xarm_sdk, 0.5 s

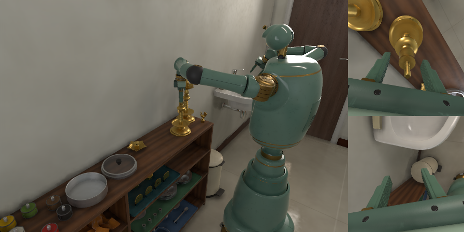R 358 -482 1076, 50 -2 -86, -81 -37 -46, 56. L 541 227 1038, -1 0 -100, -65 76 1, 58. Base. Camera -288 1341 1621, 55 -70 -45, -78 -63 2
right.set_servo_cartesian([357.6, -482.5, 1075.9, -151.8, -11.7, -71.6])
right.set_gripper_position(434)
left.set_servo_cartesian([541.2, 227.2, 1037.8, 179.7, -0.1, -139.8])
left.set_gripper_position(446)
base.move(0.0, 0.0, 0.0)

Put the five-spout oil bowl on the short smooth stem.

right.set_servo_cartesian([357.5, -482.1, 1076.1, -151.8, -11.7, -71.6])
left.set_servo_cartesian([568.1, 280.0, 1057.9, 186.9, 2.9, -106.7])
left.set_gripper_position(333)
